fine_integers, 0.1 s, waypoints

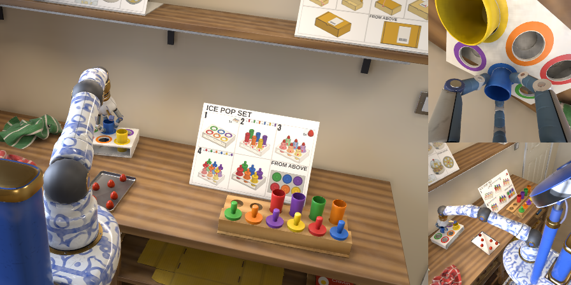R 751 214 82, 32 2 -95, -19 98 -4, 40, tips 0 -28 147, 25 14 147, -24 14 146. Base. Camera -800 -525 957, 86 17 -48, 23 -97 8
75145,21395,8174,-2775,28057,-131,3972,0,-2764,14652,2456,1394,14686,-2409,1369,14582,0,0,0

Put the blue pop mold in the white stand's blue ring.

75152,21364,8079,-2780,28069,-141,2538,0,-2864,14652,2456,1394,14786,-2309,1369,14582,-29,-35,8
